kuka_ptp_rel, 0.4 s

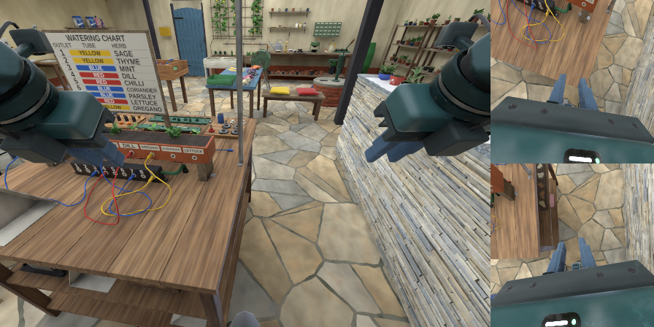R joints 143 61 -105 131 102 -88 68, 373 -220 415, 50 -1 -87, 0 -100 1, 25. L joints 125 63 -85 133 -82 96 -110, 370 221 409, 50 0 -86, 0 -100 0, 25. Torso joints 483. Base. Head 0 35. Camera 117 0 578, 82 0 -58, 0 -100 0

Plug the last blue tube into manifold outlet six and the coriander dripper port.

SET_base({forward 9.8, left -14.4, turn_left 1.50})
